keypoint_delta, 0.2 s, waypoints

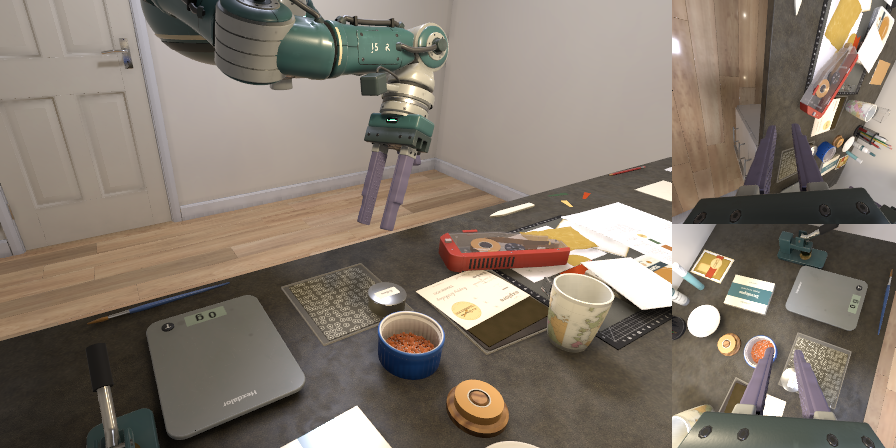R 54 245 505, -25 88 -40, -71 12 70, 29. L 163 290 877, 16 84 -52, 60 -50 -62, 22. Camera 433, 0 45 89, 100 0 0

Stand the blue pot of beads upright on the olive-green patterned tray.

R506496500500499497497498494 L483502486493482478517492486
